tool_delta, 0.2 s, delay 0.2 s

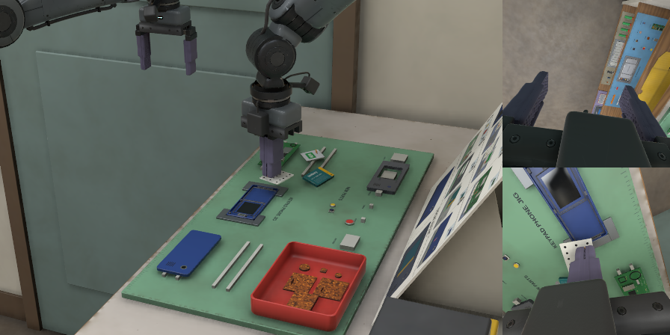R 25 610 1267, 0 100 0, -76 0 65, 0. L -182 535 1612, 0 100 0, 93 0 -37, 94. Base. Camera 661, -1 43 90, 100 2 0

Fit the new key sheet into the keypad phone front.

R537510513499500465503 L500500500 B500500500
